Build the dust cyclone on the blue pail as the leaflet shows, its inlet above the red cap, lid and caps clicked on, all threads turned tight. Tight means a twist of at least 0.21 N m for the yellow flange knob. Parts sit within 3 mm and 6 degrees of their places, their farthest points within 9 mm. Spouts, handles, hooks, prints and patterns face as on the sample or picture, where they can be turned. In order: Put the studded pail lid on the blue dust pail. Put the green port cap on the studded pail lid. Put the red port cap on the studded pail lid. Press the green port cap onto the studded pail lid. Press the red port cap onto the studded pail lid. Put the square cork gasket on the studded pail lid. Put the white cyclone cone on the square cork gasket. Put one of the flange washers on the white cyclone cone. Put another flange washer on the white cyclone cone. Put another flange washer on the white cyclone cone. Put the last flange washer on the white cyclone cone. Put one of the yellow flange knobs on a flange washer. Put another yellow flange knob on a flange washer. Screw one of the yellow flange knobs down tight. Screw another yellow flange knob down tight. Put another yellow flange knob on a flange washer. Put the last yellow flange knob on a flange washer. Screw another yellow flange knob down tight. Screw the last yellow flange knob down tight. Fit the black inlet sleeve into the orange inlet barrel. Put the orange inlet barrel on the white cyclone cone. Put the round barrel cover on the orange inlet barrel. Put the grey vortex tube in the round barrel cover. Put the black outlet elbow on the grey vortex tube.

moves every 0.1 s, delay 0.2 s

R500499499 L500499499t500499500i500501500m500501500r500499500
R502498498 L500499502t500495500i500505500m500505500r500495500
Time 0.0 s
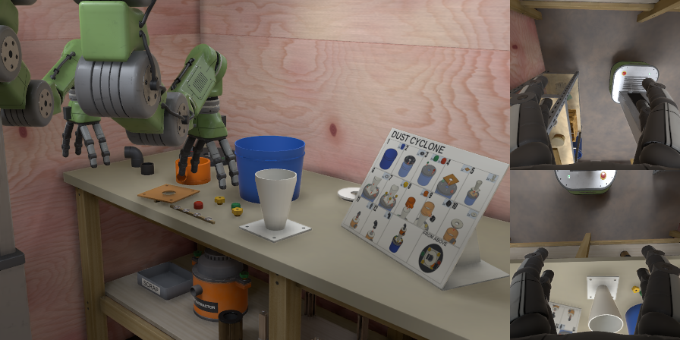C516 R470604589500600500432500573126t518426647i518574647m482574647r482426647e454557515 L388604635500600500568500427126t518574647i518426647m482426647r482574647e379557560

R507495497501499500500 L501499508r500495500
R515489496502498499500 L502499520501500499500t500495500i500505500m500505500r500495500
R523482494502497499500 L504498533t500497500i500504500m500504500r500496500
R531477493502496499500 L504498542503500498500t500497500i500505500m500505500r500495500
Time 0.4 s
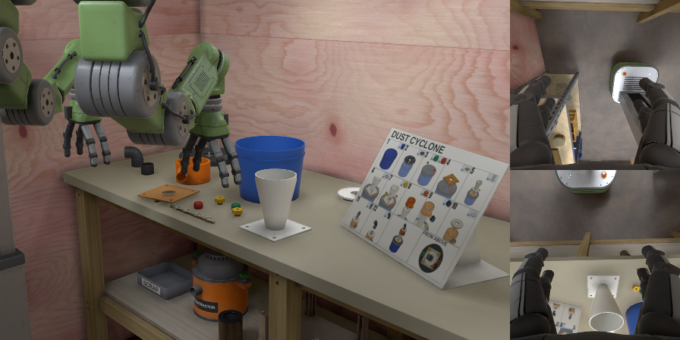C516 R474601588501600501431500572126t518426647i518574647m482574647r482426647e455556515 L388604640501600500568500427121t518569647i518431647m482431647r482569647e379557564

R536473493503495498500 L503498549505500496500t500497500r500497500
R539471492503495498500 L502497551507500493500t500499500i500501500m500501500r500499500
R539470491503495498500 L500496551509500491500t500495502i500509502m500509502r500491502
R539470491503495497500 L499496551512500489500t500499500i500500499m500500499r500500499
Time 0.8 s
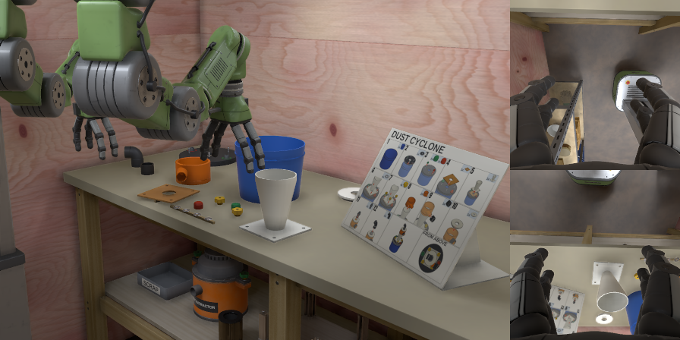C516 R489591586502600506426498567126t518426647i518574647m482574647r482426647e460553514 L390604661507600505568499427113t518565647i518436647m482436647r482564647e380555581

R539470491503495497500e516481502 L498495550513499488500t500497501i500506501m500506501r500495501e496502513
R536473491502495498500e516479501 L497495550514499487500t500501499i500496499m500496499r500504499e490501525
R532476492502496498500e514481501 L497495551514500486500
R525482494502497498500e511487502 L497496548514500487500e493499514
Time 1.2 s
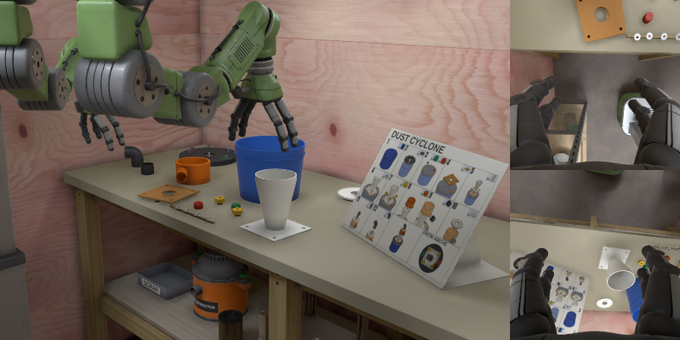C516 R505578583505599510421498561126t518426647i518574647m482574647r482426647e467546515 L390602684523595521569499427106t518563648i518440647m482440647r482561647e377554594

R516487496501498498500 L497496542513499488500
R508493497501499499500 L497497532510499490500
L497497520507500493500
R500499498500500500500 L499498509505500496500
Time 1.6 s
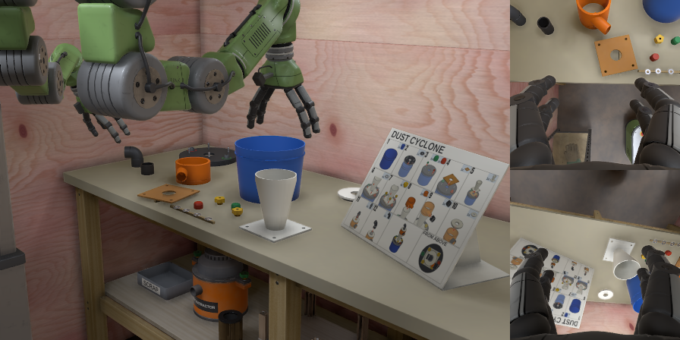C516 R513572582506599512419498558126t518426647i518574647m482574647r482426647e470542515 L390601703539585536569499427111t518564647i518437647m482437647r482563647e373551603

hold
hold
hold
hold
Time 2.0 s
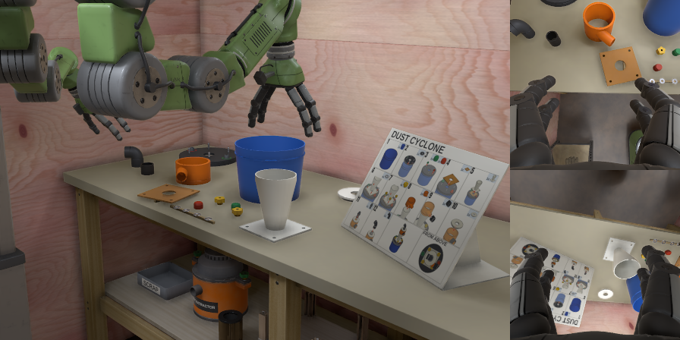C516 R513572582506599512419498558126t518426647i518574647m482574647r482426647e470542515 L389601706542582539569500427111t518564647i518437647m482437647r482563647e372551604

hold
hold
R499499497 L500497498
L500497497
hold
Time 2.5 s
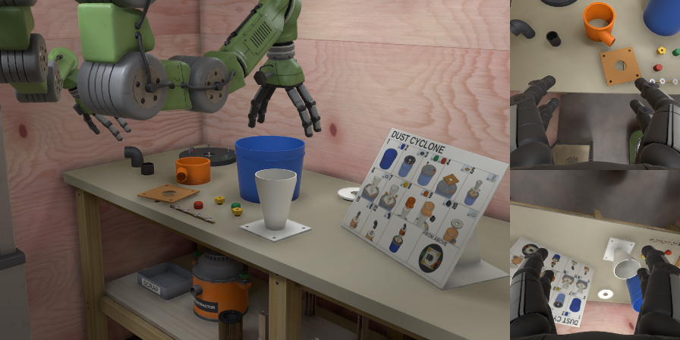C516 R513572582506599512419498558126t518426647i518574647m482574647r482426647e470542515 L389601706542582540569500427111t518564647i518437647m482437647r482563647e372552604

hold
hold
hold
B502504498
B505510495
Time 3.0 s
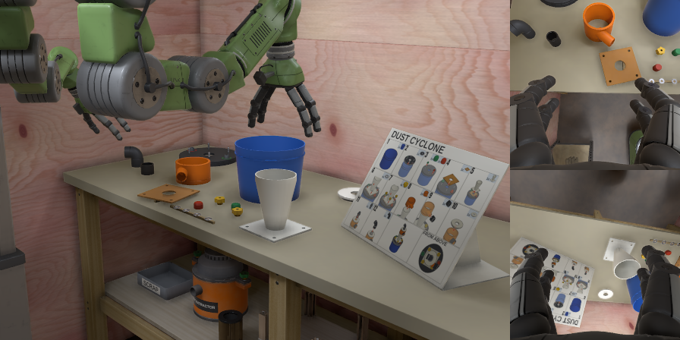C516 R513572581506599512419498558126t518426647i518574647m482574647r482426647e470542515 L389600705542582540569500427111t518564647i518437647m482437647r482563647e372552603

B508516491
B512522488
B515529486
B518535483
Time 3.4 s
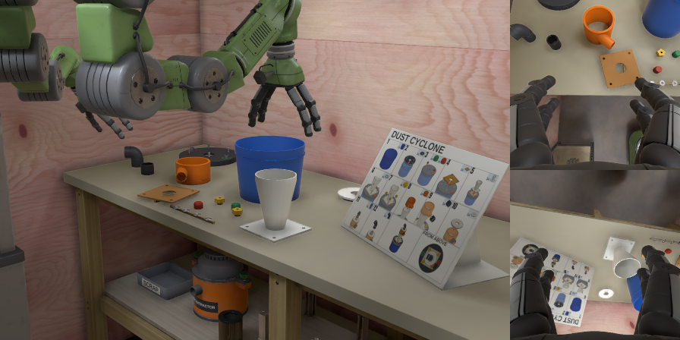C516 R513572583506599513419498559126t518426647i518574647m482574647r482426647e469542518 L391600709542582539568500426111t518564647i518437647m482437647r482564647e372552608

B521539480
B523543477
B525547475
B527550473
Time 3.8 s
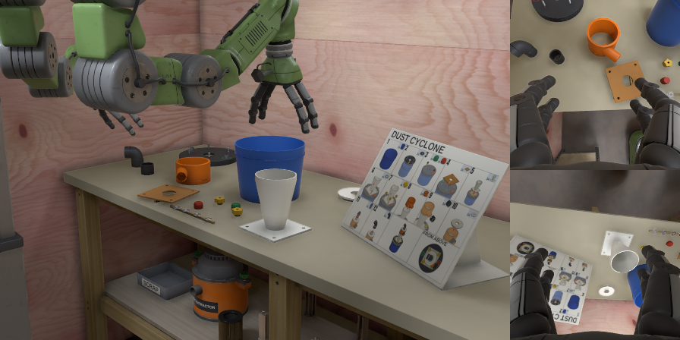C516 R513572593507599512423498563126t518426647i518574647m482574647r482426647e466542530 L398600725544582537564500423111t518564647i518437647m482437647r482564647e374552625

B529553472
B530556471
B531557471
B531557470
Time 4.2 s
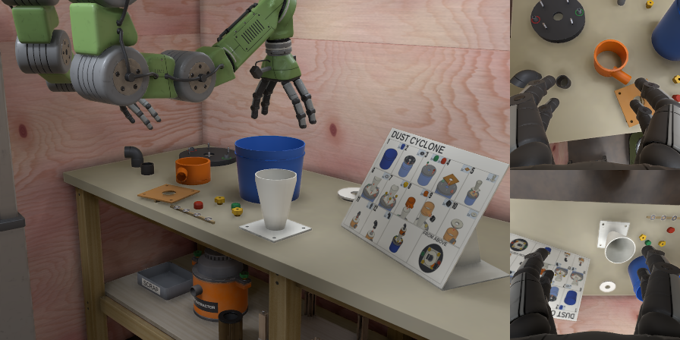C516 R515572609508599511429498570126t518426647i518574647m482574647r482426647e461542554 L412600751548582533557500418111t518564647i518437647m482437647r482564647e379552658

B531557470
B530556471
B529554472
B528552473
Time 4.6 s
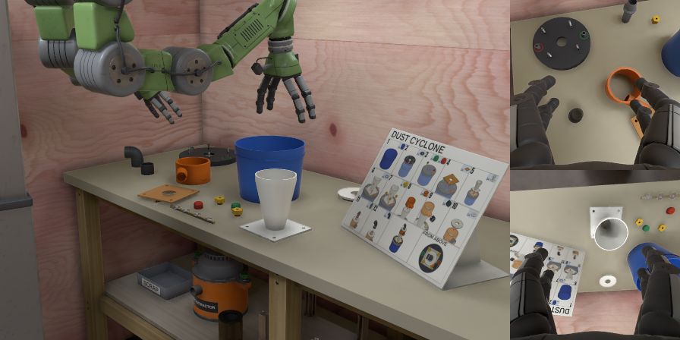C516 R517572625509599510435498576126t518426647i518574647m482574647r482426647e459542570 L426601774550582528550500413111t518564647i518437647m482437647r482564647e385552679

B526548474
B524545476
B522541479
B520537481
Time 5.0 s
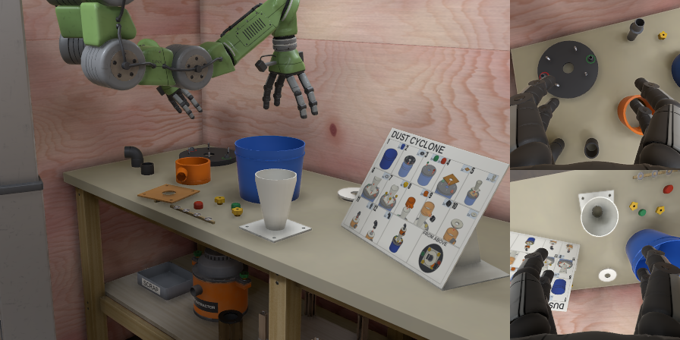C516 R521572639510599510441498581126t518426647i518574647m482574647r482426647e459542589 L442601796552582524542500409111t518564647i518437647m482437647r482564647e394552704

B517531484
B513525487
B510519490
B506513493
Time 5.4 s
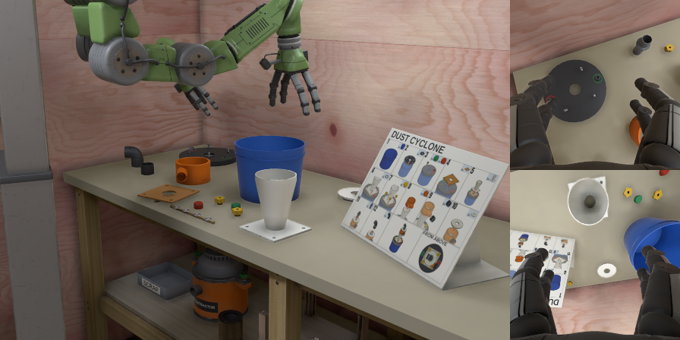C516 R525572651510599509446498584126t518426647i518574647m482574647r482426647e459542606 L456601812554582521537500407111t518564647i518437647m482437647r482564647e402552725

B503506497
hold
hold
hold
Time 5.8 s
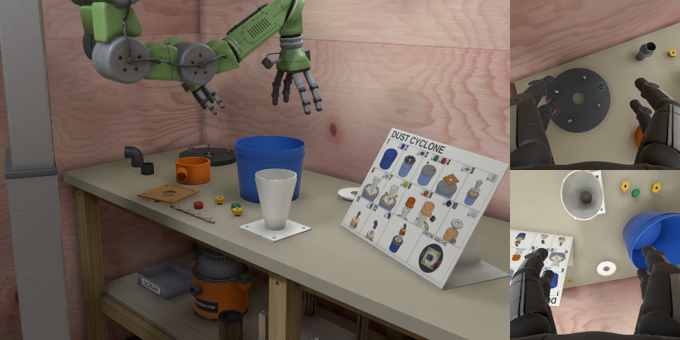C516 R526572653511599509448498585126t518426647i518574647m482574647r482426647e459542608 L460601816554582520535500406111t518564647i518437647m482437647r482564647e404552728

hold
hold
hold
hold
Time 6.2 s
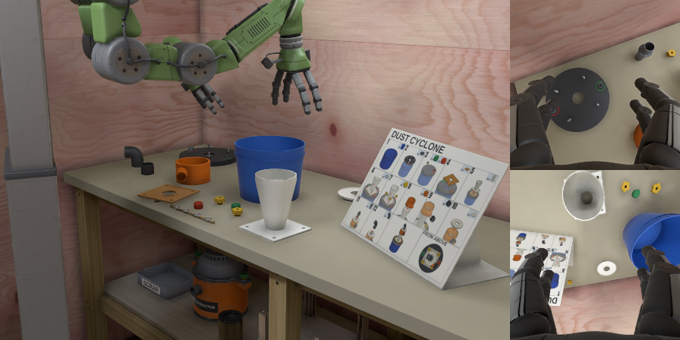C516 R526572653511599509448498585126t518426647i518574647m482574647r482426647e460542609 L460600815554582520535500406111t518564647i518437647m482437647r482564647e404552729

hold
hold
hold
R499501499 L499501499
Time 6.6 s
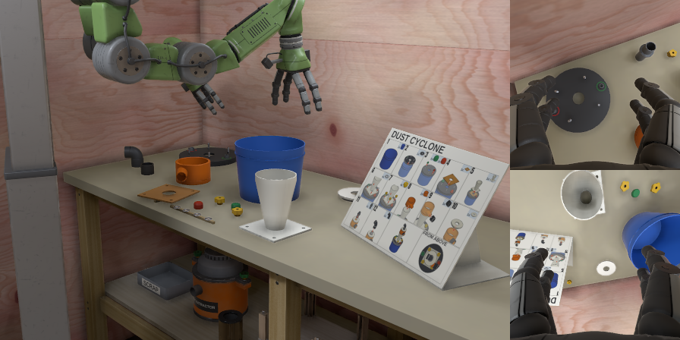C516 R526572653511599509448498585126t518426647i518574647m482574647r482426647e460542609 L460601816554582520535500406111t518564647i518437647m482437647r482564647e404552729

R499506499e501507501 L499506499e501506501
R499513499e501514501 L499513499e501514501
R500520499e501519501 L500519499e501519501
R500524499e501522500 L500522499e501520501
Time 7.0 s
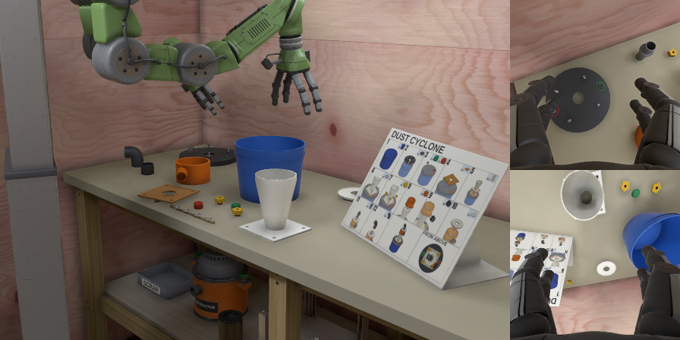C516 R526573653511599509448498585126t518426647i518574647m482574647r482426647e460543609 L460602816554582520535500406111t518564647i518437647m482437647r482564647e404553729

R499524498e500523500 L500523498e501521501
R499522498e500523500 L499522498e501522501
R499521499e501522501 L499521498e501522501
R499521499e501522501 L499520499e501521501
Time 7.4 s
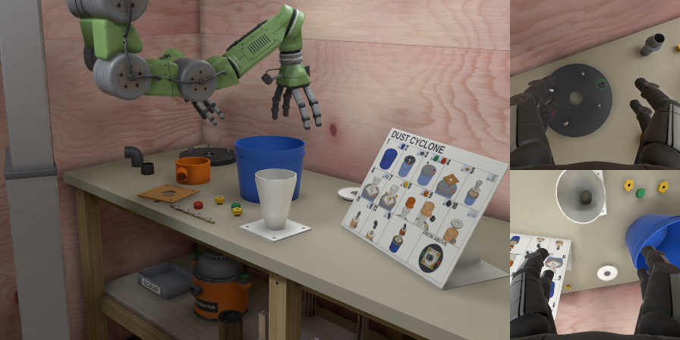C516 R526584653511599509448498585126t518426647i518574647m482574647r482426647e460552609 L460612816554582520535500406111t518564647i518437647m482437647r482564647e404562729

R499521499e501522501 L499520499e501521501
R499520499e501521501 L499519499e501521501
R499520498e501521501 L499520499e501521501
R499521498e501521501 L500520499e501521501
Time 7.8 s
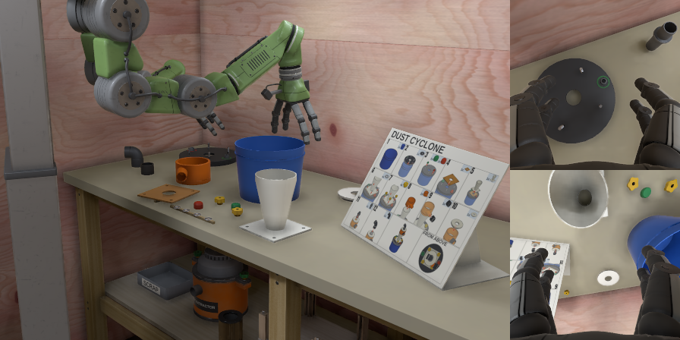C516 R526594653511599509448498585126t518426647i518574647m482574647r482426647e460564609 L460623816554582520535500406111t518564647i518437647m482437647r482564647e404574729

R500521498e501522501 L500520498e501522501
R500520499e502521501 L500518498e501522501
R499515499e502518501 L499514499e501520501
R499508499e501511501 L499508499e501513501
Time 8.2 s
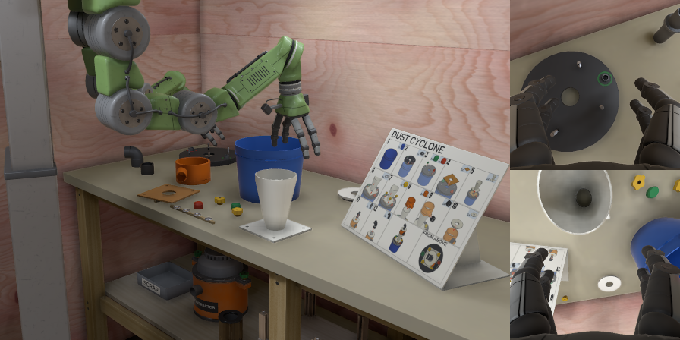C516 R526604653511599509448498585126t518426647i518574647m482574647r482426647e460574609 L460632815554582520535500406111t518564647i518437647m482437647r482564647e404583729

L499502499
R499500498
hold
hold
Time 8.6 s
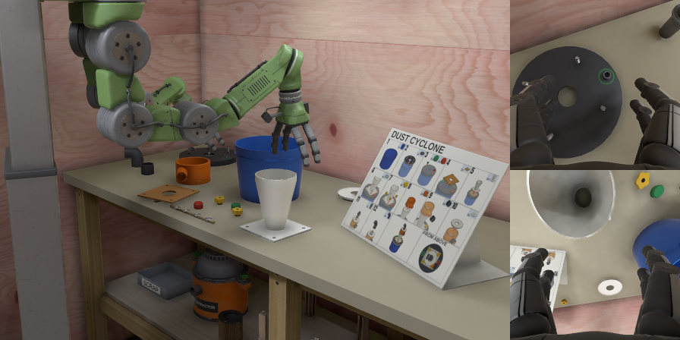C516 R526607653511599509448498585126t518426647i518574647m482574647r482426647e460576609 L460635816554582520535500406111t518564647i518437647m482437647r482564647e404587729

hold
L504498498
L507498498
L508500498500501500500
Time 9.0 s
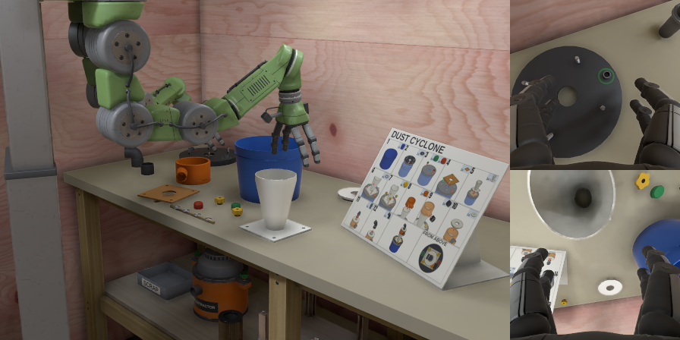C516 R526607653511599509448498585126t518426647i518574647m482574647r482426647e460577609 L460635815554582520535500406111t518564647i518437647m482437647r482564647e404587729

L507503498
L504502498
hold
hold
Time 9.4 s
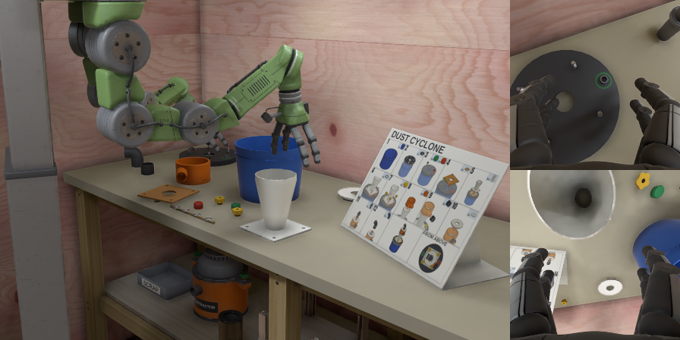C516 R526607653511599509448498585126t518426647i518574647m482574647r482426647e460577609 L464636815554582519534500406111t518564647i518437647m482437647r482564647e406586729

hold
L500502498
L500507497
L499514496500501500500
L499519496
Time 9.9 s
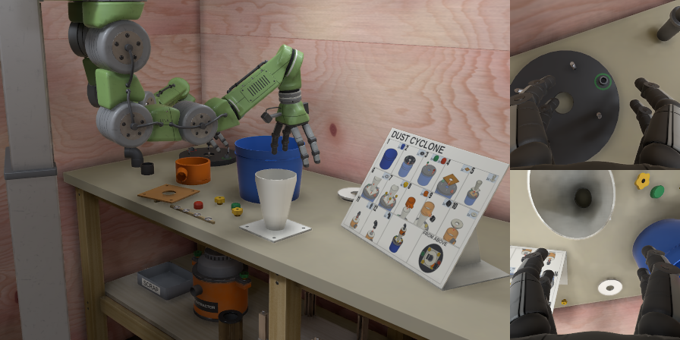C516 R526607653511599509448498585126t518426647i518574647m482574647r482426647e460577609 L464637815554582519534500406111t518564647i518437647m482437647r482564647e406587729

L499520497
L500518498t500497500i500502500m500502500r500498500
L500513498501500500500t500496501i500504501m500504501r500497501
L499509498t500490501i500512502m500512502r500488502
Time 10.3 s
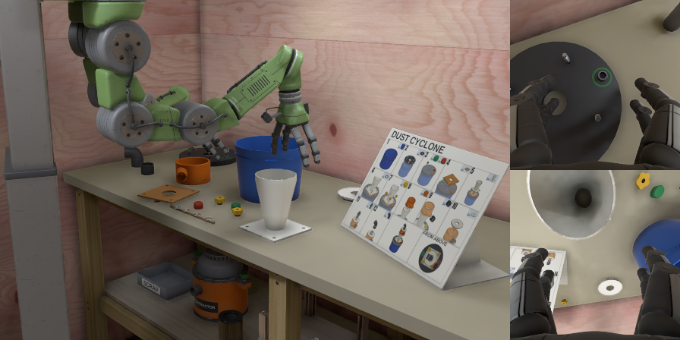C516 R526607653511599509448498585126t518426647i518574647m482574647r482426647e460577609 L464645814554582519533499406111t518564647i518437647m482437647r482564647e406588729

L499505498t500496500i500503500m500503500r500497500
Lt500493499i500506499m500506499r500493499
Lt500494499i500507499m500507499r500492499
Lt500494499i500502499m500502499
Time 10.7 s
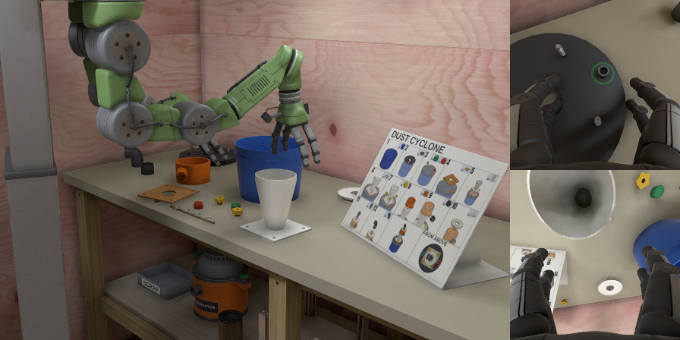C516 R526607653511599509448498585126t518426647i518574647m482574647r482426647e460577609 L464649814554582519533500406096t518556648i518444648m482444648r482557648e406589729

Lt500496501i500511501m500512501r500488501
Lt500487501i500526499m500528499r500473499
Lt500477498i500540494m500543494r500459494
Lt500480498i500532494m500541494r500460495
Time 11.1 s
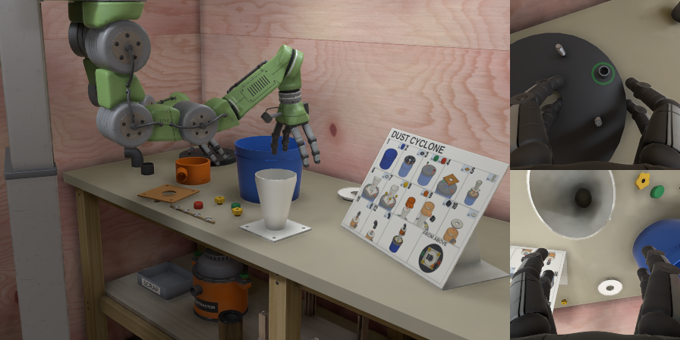C516 R526607653511599509448498585126t518426647i518574647m482574647r482426647e460577609 L464649814554582519533500406085t518550647i518449647m482446647r482552647e406589729

Lt500511499i500481500m500503499r500498499
L499496499i500469503r500498499
L499493499m500504499r500497499
L500487500r500495500
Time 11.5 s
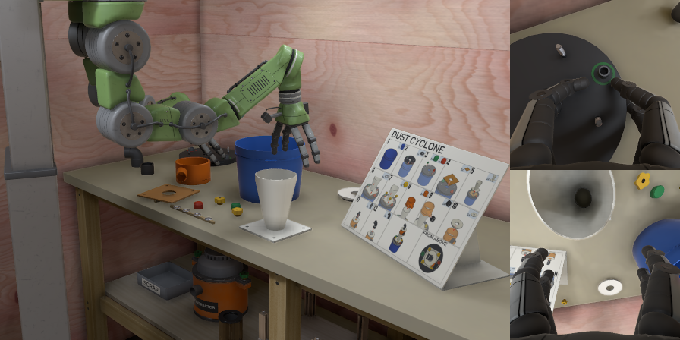C516 R526607653511599509448498585126t518426647i518574647m482574647r482426647e460577609 L464649814554582519533500406050t518538647i518472646m482448647r482552647e406589728

L499484499m500506500r500493500
L499484498r500492500
L499486499m500507500
L500491499m500508500r500491501
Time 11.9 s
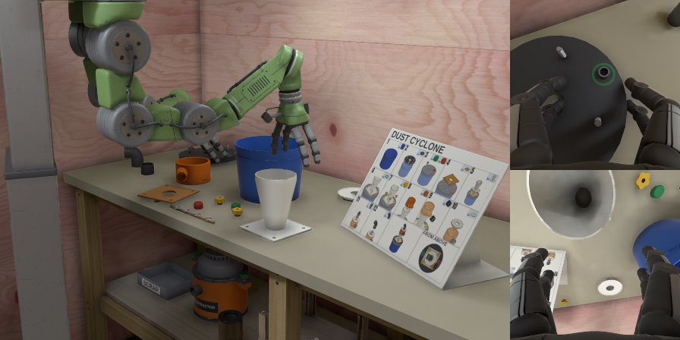C516 R526607653511599509448498585126t518426647i518574647m482574647r482426647e460577609 L464646814554582519533500406081t518549646i518452646m482447646r482553646e405589728

Lm500509500r500490501
Lm500510500
Lr500489500
Lm500511500r500488500
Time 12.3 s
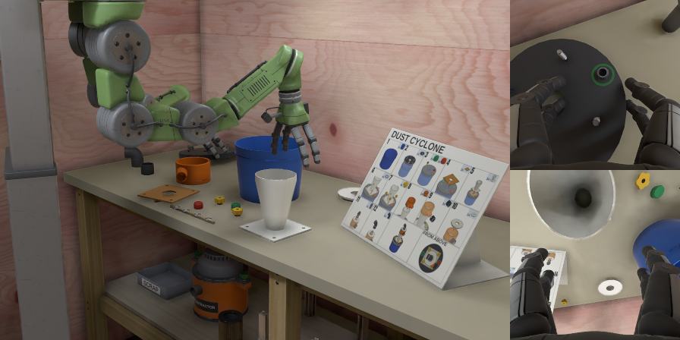C516 R526607653511599509448498585126t518426647i518574647m482574647r482426647e460577609 L464643814554582519533500406082t518549646i518452646m482448646r482553646e406588728

L499502499m500512500r500487500
L499506499
L499509499m500513500r500486500
L499511499m500513500r500485500
L499511498m500514500
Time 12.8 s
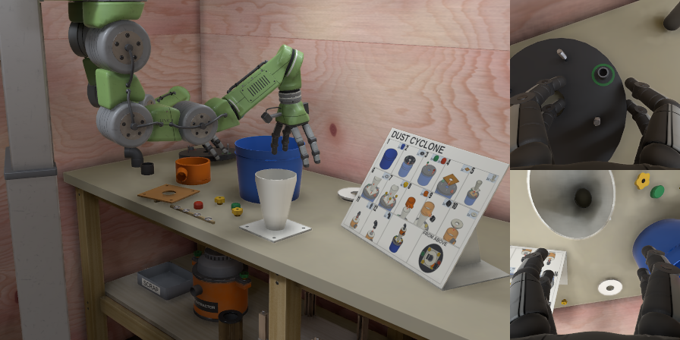C516 R526607653511599509448498585126t518426647i518574647m482574647r482426647e460577609 L464645814554582519533500406082t518549646i518452646m482448646r482553646e406589728

L499509498r500484500
Lm500514500r500483500
L499501499m500515501r500482500
Lt500498500i500503500m500508501r500492501
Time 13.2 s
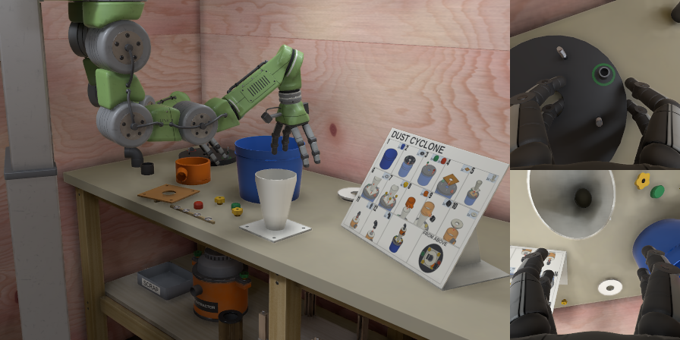C516 R526607653511599509448498585126t518426647i518574647m482574647r482426647e460577609 L464649814554582520533501406082t518549646i518452646m482449646r482553646e406589728

Lt500493500i500509500m500504501r500497500
Lt500489500i500511500m500503501r500499500
Li500505500m500502501r500499500
Lt500494500i500505500m500502500
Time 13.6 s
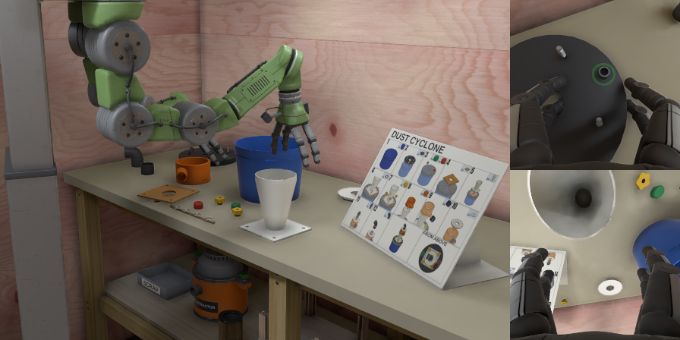C516 R526607653511599509448498585126t518426647i518574647m482574647r482426647e460577609 L464649814554582520533501406077t518547646i518454646m482448646r482553646e406589728

Lt500505501i500505500m500508501r500493501
L500499498t500497499i500518497m500522499r500479500
Lt500486497i500530492m500537496r500463496
Lt500476495i500535488m500546491r500454492
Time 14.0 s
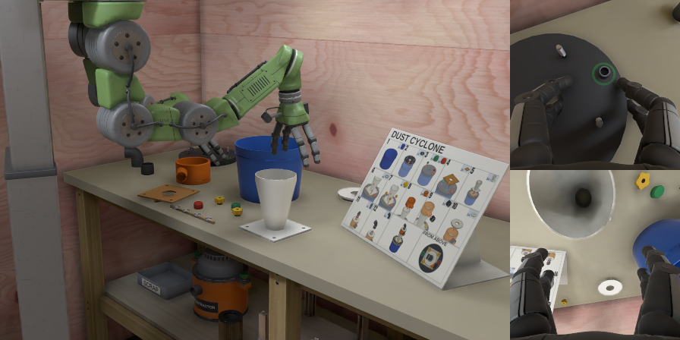C516 R526607653511599509448498585126t518426647i518574647m482574647r482426647e460577609 L464650814554582519533500406061t518541647i518464646m482448646r482553646e406589729

Lt500483496i500523491m500545491r500455492
Lt500511502i500475506m500515500r500484500
Lt500517504i500467510m500517500r500481500
Lm500520499r500478499
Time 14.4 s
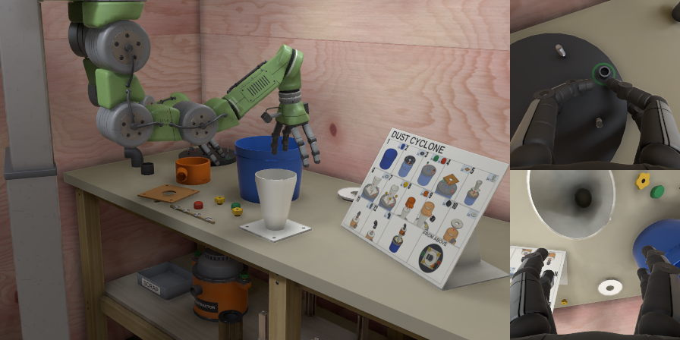C516 R526607653511599509448498585126t518426647i518574647m482574647r482426647e460577609 L464650814554582519533500406008t518520643i518496637m482450646r482551646e406589729

Lm500523499r500475499
Lm500525498r500472498
Lm500528498r500469498
Lm500530497r500467497
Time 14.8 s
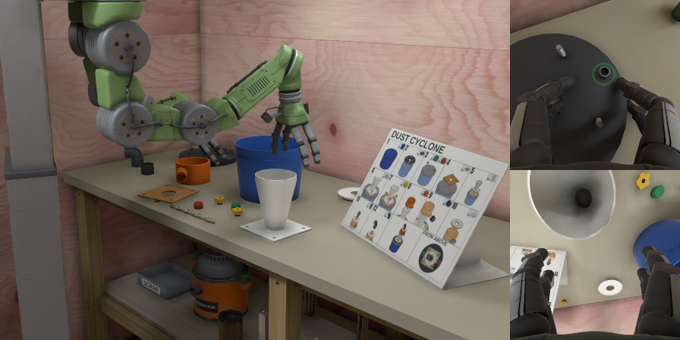C516 R526607653511599509448498585126t518426647i518574647m482574647r482426647e460577609 L464649814554582519533500406057t518537647i518464647m482449647r482552646e406589729

Lm500533496r500464496
Lm500535495r500462495
Lm500538495r500459494
Lm500540493r500457492
Lm500543492r500455491
Lm500545491r500453490
Lm500547490r500451489
Lm500549489r500449488
Lm500551488
